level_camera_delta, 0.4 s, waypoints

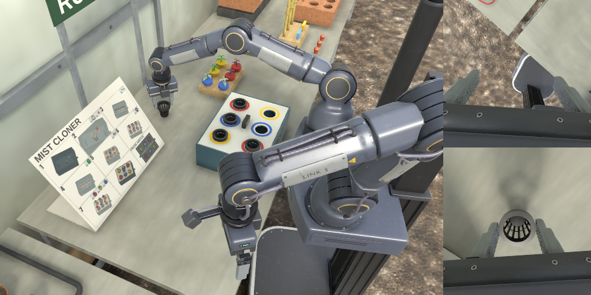R -208 966 1169, -5 99 11, 93 0 37, 53. L 43 700 389, 0 100 0, -22 0 97, 110. Base. Camera 1025, 2 72 69, 100 -3 0

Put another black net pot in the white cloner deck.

R541401486500523500496 L500500500 B500500500
